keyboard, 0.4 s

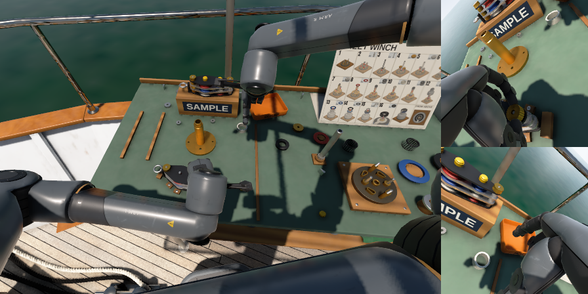R 92 446 482, 0 100 0, 26 0 97, 71, tips 17 -13 122, 29 105 124, 6 44 75, -13 40 67. L -43 548 263, -3 100 0, 26 1 -96, 9, tips 17 -28 107, 25 -63 109, 6 -44 74, -13 -40 66. Base. Head -10 54. Camera 610, 0 81 59, 100 0 0

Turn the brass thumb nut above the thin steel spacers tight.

L> d1 f1 w1 k1 e40 x9 thumb 1 -7 -3 index -1 7 -4 middle 0 0 -5 ring 0 0 -5
